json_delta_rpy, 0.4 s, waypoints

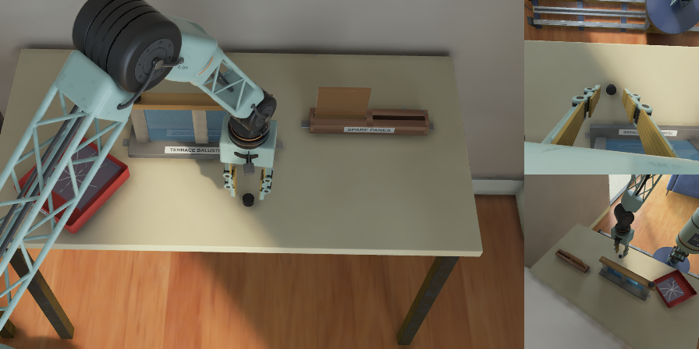R 591 -496 71, 0 1 -100, 10 100 1, 56. Camera -313 -532 1614, 52 0 -85, 2 -100 1

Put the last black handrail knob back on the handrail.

{"arm": {"position": {"x": 0.5, "y": -0.3, "z": -43.8}, "rotation": {"roll": -0.8, "pitch": 0.1, "yaw": 0.3}}}
